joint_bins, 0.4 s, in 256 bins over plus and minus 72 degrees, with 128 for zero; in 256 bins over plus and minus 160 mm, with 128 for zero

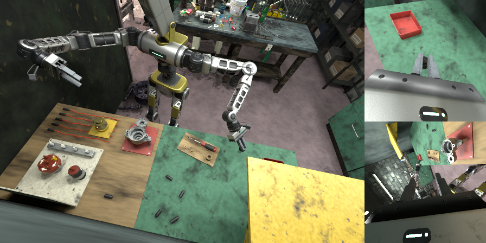R joints 97 33 -67 49 -41 97 28, 537 -139 432, -15 87 -48, 1 -48 -88, 50. L joints 85 114 -111 112 -156 59 98, 263 677 130, 27 73 -62, 94 -34 0, 13. Torso joints 475. Base. Camera 835 490 996, -52 -19 -83, -47 88 9

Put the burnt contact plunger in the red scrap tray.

128 128 128 128 128 128 128 116 123 128 131 98 141 102 112 1 128 128 128 128
